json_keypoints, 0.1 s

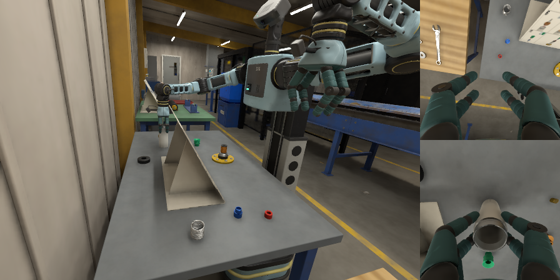R 537 -215 103, -1 0 -100, 3 -100 0, 34, tips 19 -24 131, 19 26 131, -19 25 131, -19 -24 131. L 220 498 352, 0 0 -100, 21 -98 0, 41, tips 19 28 131, 19 -29 131, -19 -28 131, -19 28 131. Base. Camera 549 858 401, -25 -92 -31, -97 24 6
{"right": {"points": [538.0, -214.8, 222.9, 536.5, -187.8, 102.9, 538.1, -241.7, 102.9], "thumb": [19.1, -24.4, 131.0], "index": [18.6, 25.7, 131.0], "middle": [-18.6, 25.0, 131.1], "ring": [-18.6, -23.6, 130.9]}, "left": {"points": [220.0, 497.3, 472.1, 226.8, 467.9, 352.0, 214.0, 527.1, 352.1], "thumb": [18.6, 28.2, 131.2], "index": [18.6, -28.5, 131.5], "middle": [-18.6, -27.8, 130.8], "ring": [-18.6, 27.8, 130.9]}, "base": [0.0, 0.0, 0.000]}

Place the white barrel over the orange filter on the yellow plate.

{"right": {"points": [538.2, -215.1, 223.3, 537.1, -195.4, 103.3, 538.2, -234.3, 103.3], "thumb": [19.0, -13.6, 127.2], "index": [18.6, 8.3, 125.5], "middle": [-18.6, 8.3, 125.3], "ring": [-18.6, -7.8, 126.0]}, "left": {"points": [219.8, 497.4, 472.0, 226.5, 468.2, 352.0, 213.8, 527.2, 352.1], "thumb": [18.6, 28.0, 131.2], "index": [18.6, -28.5, 131.4], "middle": [-18.6, -28.1, 130.6], "ring": [-18.6, 27.6, 130.9]}, "base": [-0.1, 0.0, 0.000]}
